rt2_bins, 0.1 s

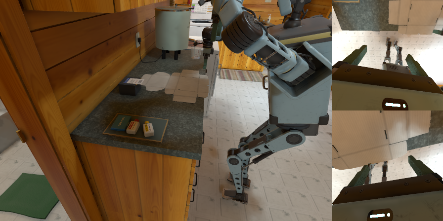R 481 -160 118, 0 -1 -100, 21 -98 0, 110. L 379 197 386, 1 0 -100, 0 -100 0, 110. Base. Camera 234 1108 564, 33 -76 -56, -92 -40 1

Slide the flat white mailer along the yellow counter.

0 128 128 128 128 128 128 0 128 128 128 128 128 128 0 146 125 128
